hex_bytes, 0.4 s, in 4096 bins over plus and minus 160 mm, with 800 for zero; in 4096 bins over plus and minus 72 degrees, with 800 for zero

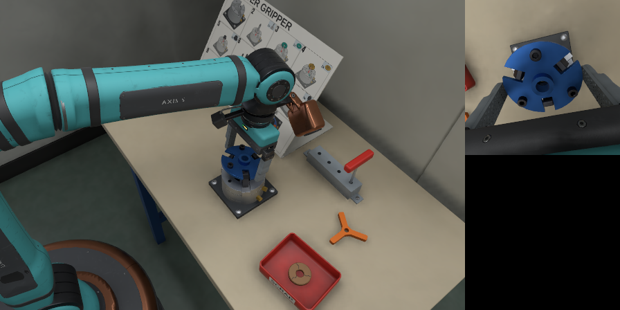R 29 718 549, -17 98 -12, -58 0 81, 103. Camera 840, 0 79 62, 100 0 0

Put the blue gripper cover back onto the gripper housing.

7FE80685280371A800278
